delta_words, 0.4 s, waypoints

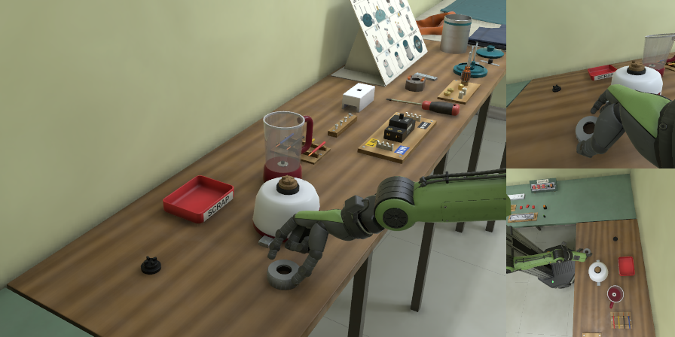R 54 625 792, -56 77 -32, -49 0 87, 42, tips 15 8 124, 15 85 126, 6 45 63, -10 43 56. Base. Camera 656, 0 48 88, 100 0 0

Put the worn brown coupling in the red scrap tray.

R up 7 open 9t500493500i500507500m500499510r500498509 B500500500
